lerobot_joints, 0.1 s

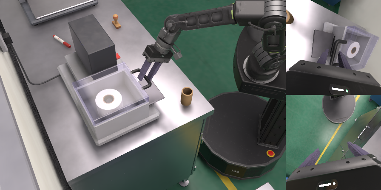R joints -85 14 -81 105 -6 74 6, 434 -197 218, 0 0 -100, 0 100 0, 110. L joints 33 6 26 109 -55 48 -25, 536 409 172, 36 35 -87, 62 61 50, 38. Torso joints 535. Camera 283 1223 1133, 19 -59 -79, -96 -28 -2
{"right_j1.pos": -85.4, "right_j2.pos": 13.9, "right_j3.pos": -81.4, "right_j4.pos": 105.5, "right_j5.pos": -6.5, "right_j6.pos": 74.0, "right_j7.pos": 6.0, "right_grip.pos": 100, "left_j1.pos": 32.7, "left_j2.pos": 5.9, "left_j3.pos": 26.0, "left_j4.pos": 109.0, "left_j5.pos": -54.5, "left_j6.pos": 48.3, "left_j7.pos": -25.2, "left_grip.pos": 35, "t1.pos": 534.6}

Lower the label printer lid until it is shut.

{"right_j1.pos": -85.6, "right_j2.pos": 13.9, "right_j3.pos": -81.5, "right_j4.pos": 105.5, "right_j5.pos": -6.5, "right_j6.pos": 74.0, "right_j7.pos": 6.0, "right_grip.pos": 100, "left_j1.pos": 31.6, "left_j2.pos": 1.5, "left_j3.pos": 27.1, "left_j4.pos": 110.0, "left_j5.pos": -50.8, "left_j6.pos": 51.1, "left_j7.pos": -27.0, "left_grip.pos": 35, "t1.pos": 534.6}
